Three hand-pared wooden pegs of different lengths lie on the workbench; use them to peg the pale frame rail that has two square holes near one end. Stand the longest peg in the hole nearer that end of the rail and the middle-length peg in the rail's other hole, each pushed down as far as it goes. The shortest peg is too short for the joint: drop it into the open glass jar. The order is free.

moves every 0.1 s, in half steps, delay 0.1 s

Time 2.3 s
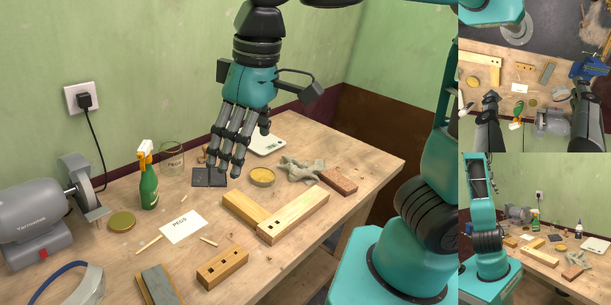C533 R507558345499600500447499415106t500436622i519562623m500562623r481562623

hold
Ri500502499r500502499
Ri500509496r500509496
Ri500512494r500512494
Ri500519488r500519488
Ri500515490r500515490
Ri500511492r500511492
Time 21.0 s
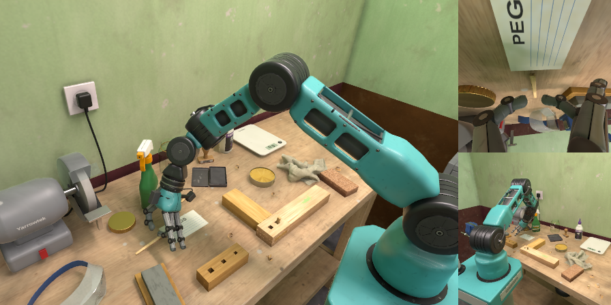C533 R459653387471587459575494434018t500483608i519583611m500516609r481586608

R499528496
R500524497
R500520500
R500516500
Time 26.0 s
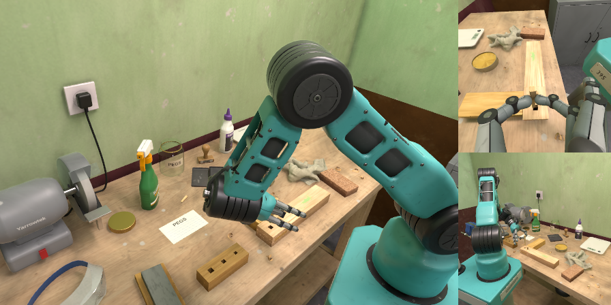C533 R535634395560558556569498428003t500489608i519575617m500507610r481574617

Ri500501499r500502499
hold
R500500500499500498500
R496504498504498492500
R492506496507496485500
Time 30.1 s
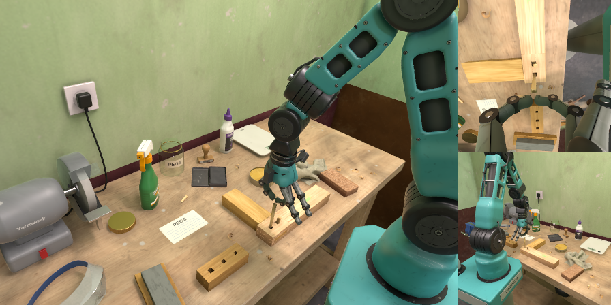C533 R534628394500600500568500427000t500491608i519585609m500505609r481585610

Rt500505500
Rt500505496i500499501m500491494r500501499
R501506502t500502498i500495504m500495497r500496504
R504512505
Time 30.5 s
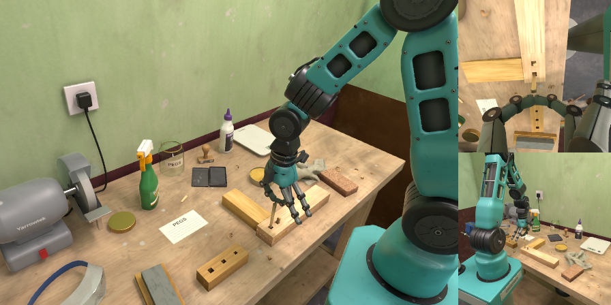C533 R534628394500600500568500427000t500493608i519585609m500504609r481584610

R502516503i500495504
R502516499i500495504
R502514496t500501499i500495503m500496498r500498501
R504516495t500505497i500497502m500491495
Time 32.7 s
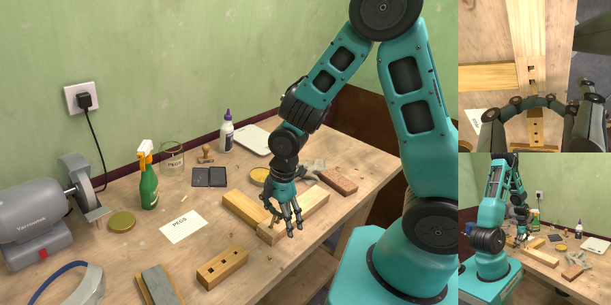C533 R535637394500600500568500427000t500493606i519571619m500502607r481571619

R469420518498500501500i500511492m500514502r500511492
R451422528495500504500i500508493r500507495
R433444540492498506500i500505496r500504496
R420470547490498510500
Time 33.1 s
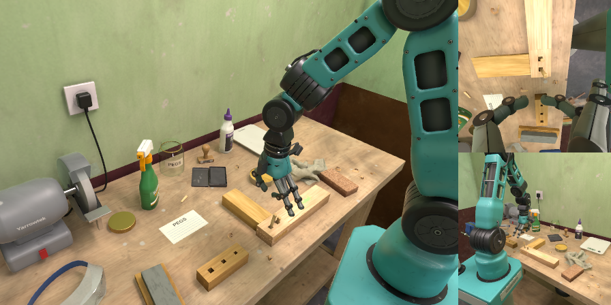C533 R526621398498600498568500427018t500483608i519584611m500516609r481585610

R414498549488498511500
R412516553487498512500
R414532551486498511500r500502498
R418542548488498511500r500502498
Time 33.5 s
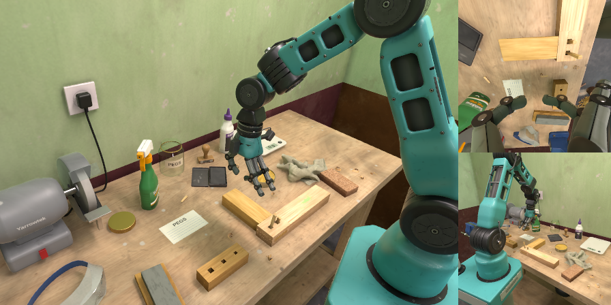C533 R508621409491599488569498428021t500482608i519586609m500517609r481583612

R420550547488498511500r500502498
R422556545488498511500r500504496
R426560545490498510500
R431562538490498510500
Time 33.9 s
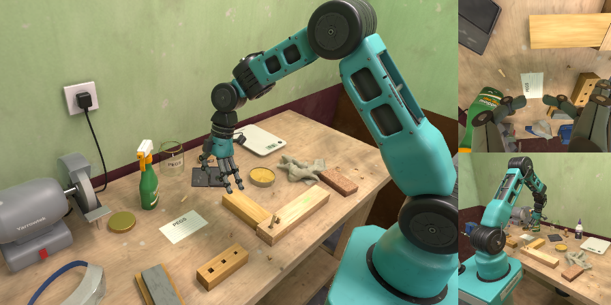C533 R490632419484596479571496430021t500481608i519586609m500517609r481582612

R442560533492498509500
R451556528495500506500
R459552523498500504500
R469548518498500504500
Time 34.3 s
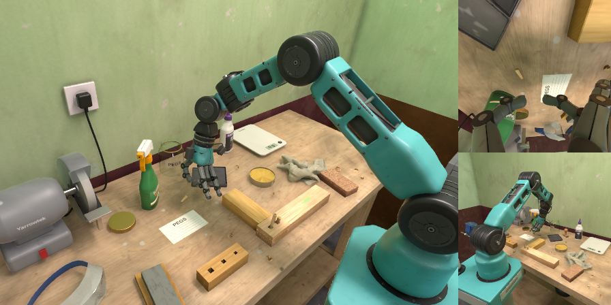C533 R478645426480594474572496431021t500481608i519586609m500517609r481582612

R481538511
R490530507
R494516502
hold
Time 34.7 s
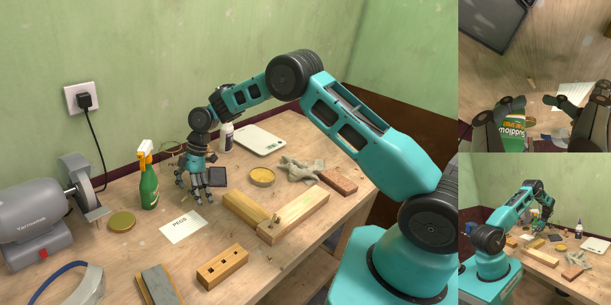C533 R474652428479594473572496431021t500481608i519586609m500517609r481582612

hold
hold
R497512500
R496524498
R497528500
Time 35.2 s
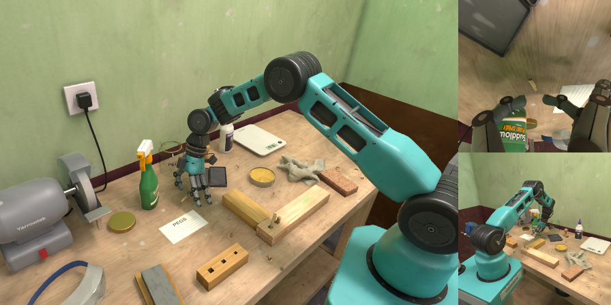C533 R473654428478594473572497431021t500481608i519586609m500517609r481582612

R498526501
R500522500
R500516500
hold
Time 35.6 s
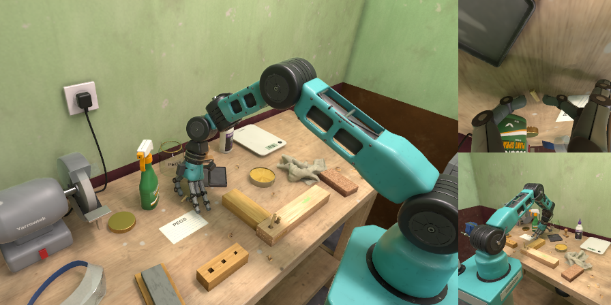C533 R473659428478594473572497431021t500481608i519586609m500517609r481582612

R500504500i500501499
Ri500501499
hold
Rt500501501i500499501m500498500
Rt500504501m500495500
hold
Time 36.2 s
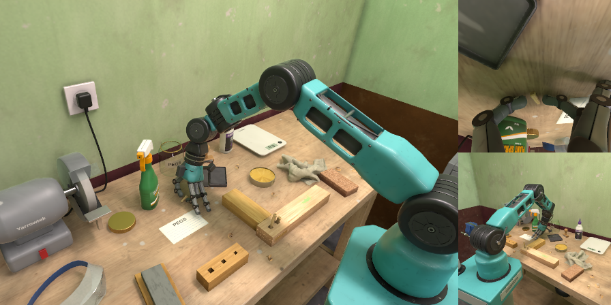C533 R473660428478594473572497431018t500483607i519587608m500515609r481582612

Rt500504500m500495500
Rt500503500m500495500
Rt500503500m500495500
Rt500503501m500495500
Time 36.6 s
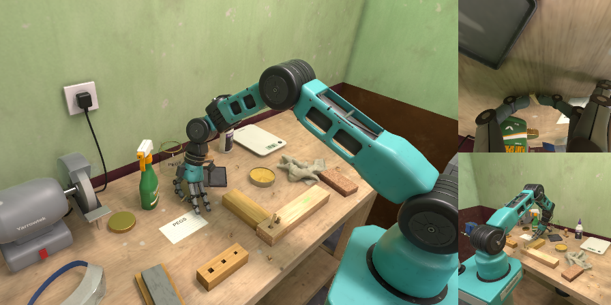C533 R473660428478594473572497431008t500487607i519587608m500510609r481582612

Rt500503501m500495500
Rt500504501m500495500
Rt500500499m500498498r500503497
Rt500501498i500496503m500495496r500501499
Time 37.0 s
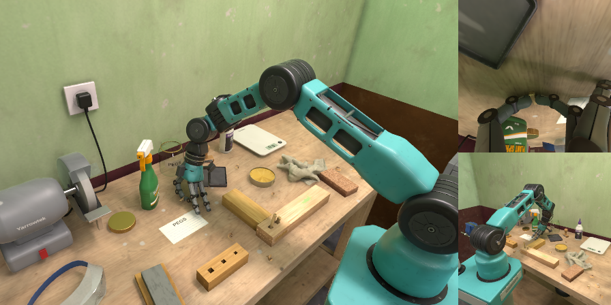C533 R473660428478594473572497431004t500488608i519587608m500507610r481582612

Ri500494505r500498501
Rt500503499m500494497r500497502
R500502500500500500500m500495498r500498502
Rr500499500
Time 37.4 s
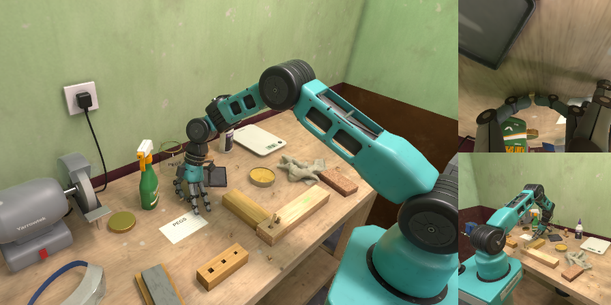C533 R473660428479594473572496431003t500488607i519586609m500506608r481577616

hold
Ri500495504r500499500
R500500500r500495503
R498488501
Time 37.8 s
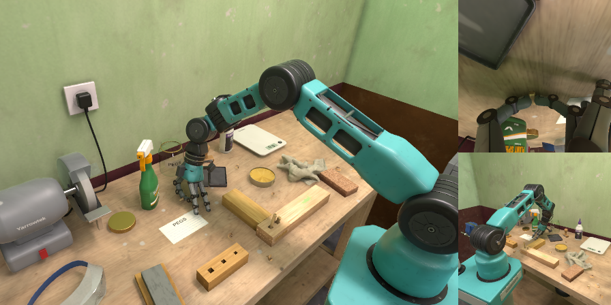C533 R473660428479594473572496431003t500488607i519585609m500506609r481575617

R498472504i500495504r500494503
R497452510501502502500i500495504m500496499
R497436517500504503500t500502499i500495504m500498499r500500499
R495426526498510504500i500494504r500504498
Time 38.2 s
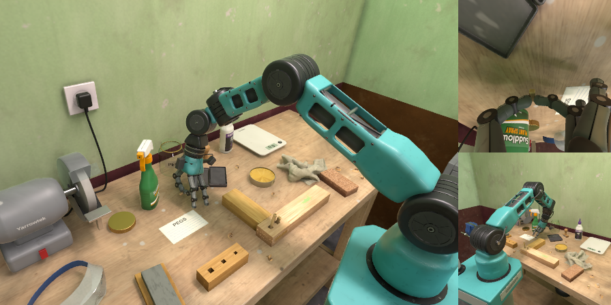C533 R472650430478594473571497430002t500488607i519579614m500505609r481570619

R492422536498518507500i500496502r500505498
R489422543496526511500t500503499i500498501m500497499r500504498
R487424550495530514500
R484432556493534515500
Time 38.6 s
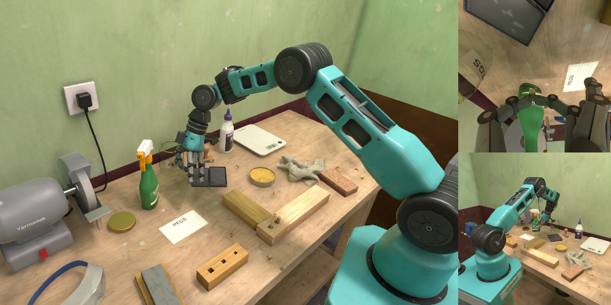C533 R470633439466591476557499418002t500489608i519575616m500506610r481575617

R481440561493536518500
R481454561495536516500
R480466560495534514500
R477482557494528512500
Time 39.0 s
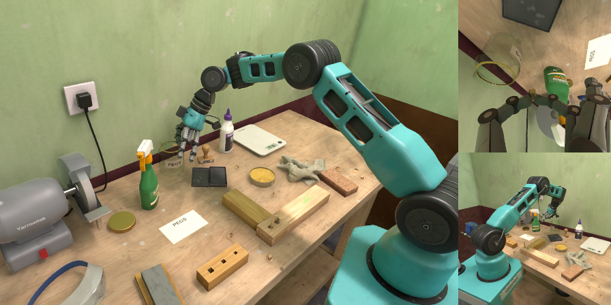C533 R465622452451585483534501406002t500489608i519575616m500506610r481575617

R475496553496524511500
R475514543498516507500
R476526535501508504500
R481530524
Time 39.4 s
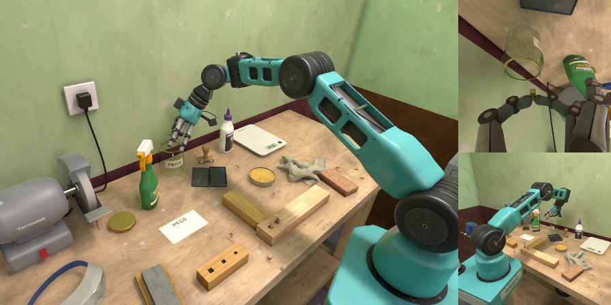C533 R460624462444582487522500402002t500489608i519575616m500506610r481575617

R486524515
R493514508
hold
hold
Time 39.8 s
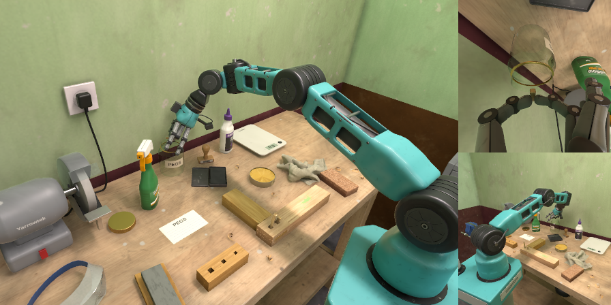C533 R458628464444582488522500402002t500489608i519575616m500506610r481575617

hold
R500502500t500501499m500498499
Rt500499500m500499500
R500504500m500501500
Rt500499500
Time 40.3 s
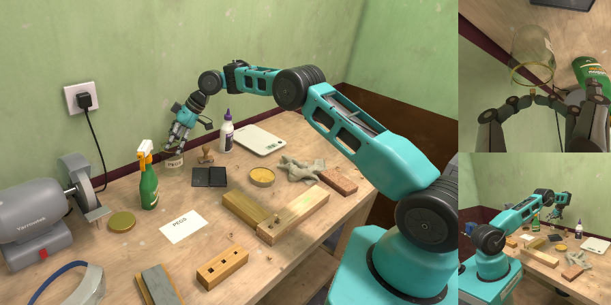C533 R458628464444582488522500402002t500489608i519575616m500506610r481575617

R500502500t500498500i500502499m500504500r500502499
R500498500t500495500i500506496m500507500r500506496
R502480499t500492500i500508494m500510499r500508494
R505456496t500492500i500507494m500509499r500508494
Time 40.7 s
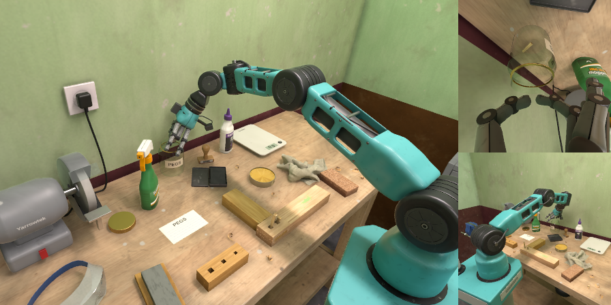C533 R458628464444582488522500402010t500486608i519579614m500510610r481578615

R513440490t500495500i500505496m500506500
R521436485t500498500i500504497r500504497
R531442477
R536448471
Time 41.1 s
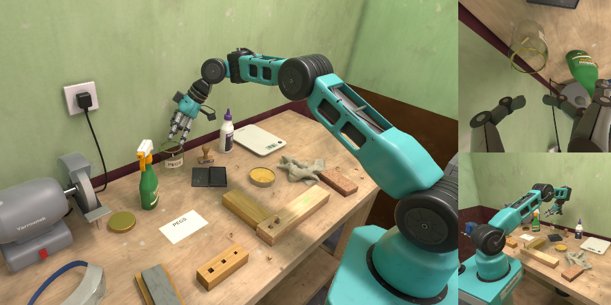C533 R461615462444582488522501402022t500480608i519586609m500517609r481586609

R537458470
R537468473
R532476476
R523482481
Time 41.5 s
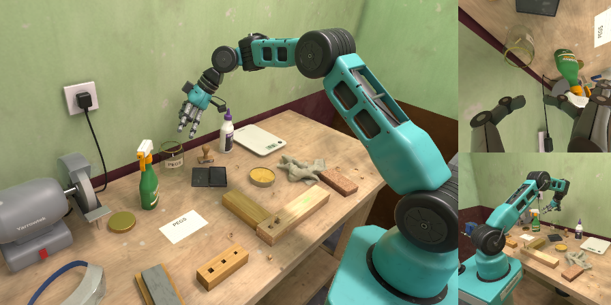C533 R470607456444582488522501402023t500480608i519586608m500518609r481586608

R513492490
hold
hold
hold
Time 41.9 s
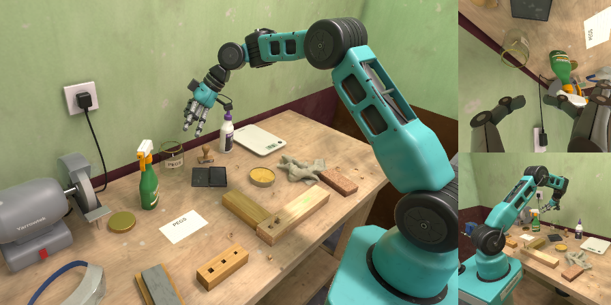C533 R472605454444582488522501402023t500480608i519586608m500518609r481586608

hold
hold
hold
hold
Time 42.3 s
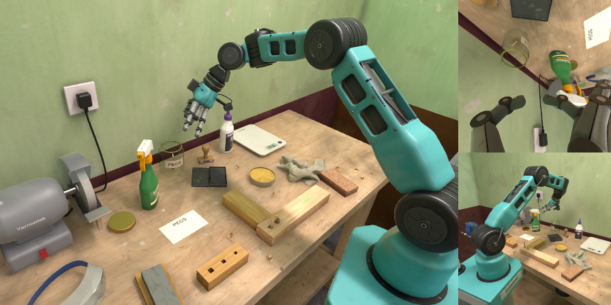C533 R472605454444582488522500402023t500480608i519586608m500518609r481586608

hold
hold
hold
hold
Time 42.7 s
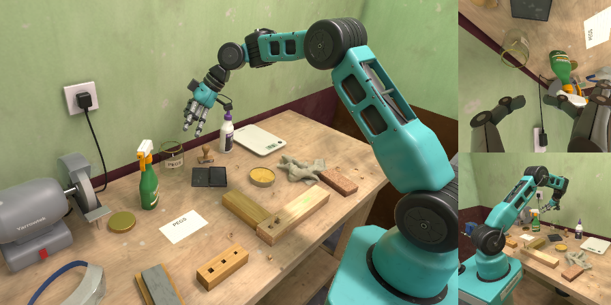C533 R472605454444582488522500402023t500480608i519586608m500518609r481586608

done
